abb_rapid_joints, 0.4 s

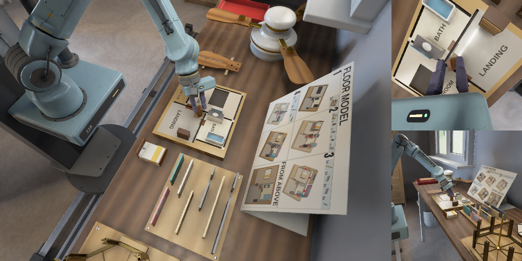R joints -65 50 -56 117 20 21 -136, 538 122 79, 39 -39 -83, -71 -70 0, 22. Torso joints 449. Base. Camera 694 -287 688, -18 47 -87, 93 36 0
MoveAbsJ [-65.5,50.0,-55.7,117.4,19.9,20.6,-136.5], vmax, fine, tool0;
g_MoveTo 21.6;
Set_torso [448.6];
Set_base [0.0,0.0,0.0];

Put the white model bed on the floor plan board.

MoveAbsJ [-68.0,40.6,-62.0,120.9,13.6,22.3,-142.1], vmax, fine, tool0;
g_MoveTo 61.6;
Set_base [0.0,-0.2,0.0];
